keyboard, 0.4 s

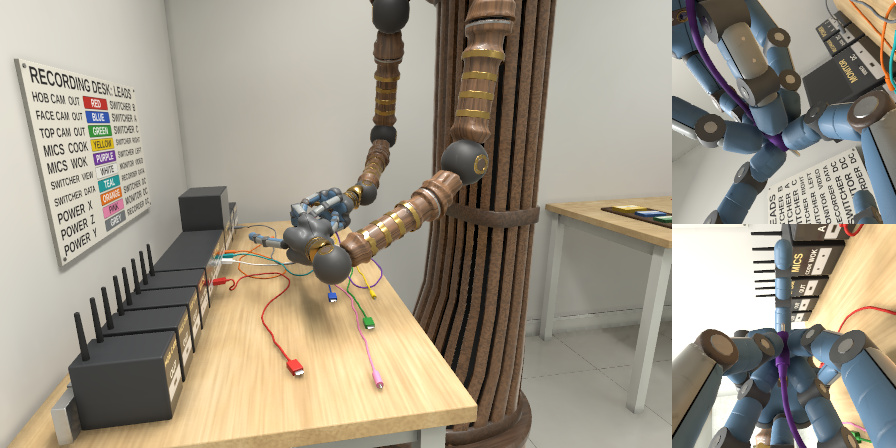R -93 269 1055, -63 15 -76, 61 69 -37, 10, tips 0 -15 180, 18 0 182, 0 15 180, -16 0 180. L -117 271 1045, -36 -6 93, 11 99 11, 5, tips 0 12 162, 116 0 177, -1 -12 163, -116 0 177. Base. Camera 436, -1 25 97, 100 3 0

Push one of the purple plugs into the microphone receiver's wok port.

R> x1 thumb 0 -3 0 index -7 0 1 middle 0 3 1 L> x5
